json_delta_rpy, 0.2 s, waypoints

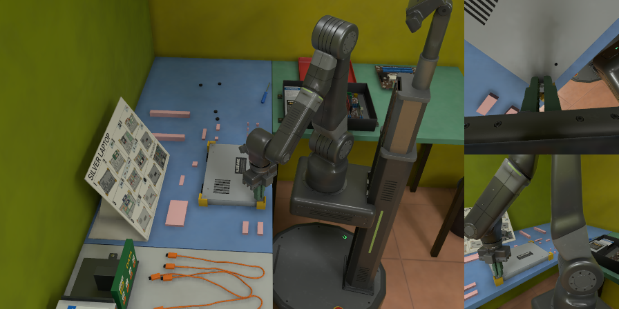R 267 225 42, -1 0 -100, -57 -82 1, 6. Base. Camera 95 1314 1151, 18 -74 -65, -97 -24 0

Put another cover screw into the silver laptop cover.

{"arm": {"position": {"x": -0.1, "y": 0.4, "z": -1.2}, "rotation": {"roll": 0.1, "pitch": -0.5, "yaw": 0.0}, "grip": 0.08}, "base": {"forward": -0.2, "left": 0.2, "turn_left": 0.0}}
